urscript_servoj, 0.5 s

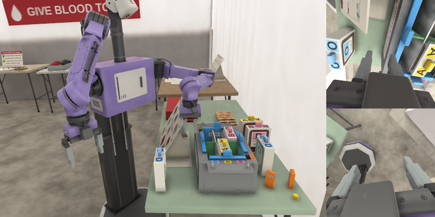R joints 157 -14 -37 124 48 -58 -39, 374 -406 324, 0 0 -100, 0 -100 0, 94. L joints 78 34 100 109 -58 -120 -116, 444 75 251, 0 1 -100, 77 64 1, 36. Torso joints 781. Base. Camera 1016 -671 724, -66 66 -36, 72 69 -5
servoj([2.7406, -0.2421, -0.6495, 2.1642, 0.8419, -1.0121, -0.6818]) # right
rq_move(0) # right
servoj([1.3555, 0.5934, 1.7520, 1.9045, -1.0170, -2.0891, -2.0189]) # left
rq_move(158) # left
set_torso([0.781])
set_base([0.000, 0.000, 0.0000])

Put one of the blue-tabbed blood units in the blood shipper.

servoj([2.7415, -0.2425, -0.6493, 2.1643, 0.8420, -1.0136, -0.6809]) # right
servoj([1.3769, 0.2348, 1.6573, 1.7946, -1.0704, -2.0267, -1.7862]) # left
set_base([0.000, 0.000, -0.0002])
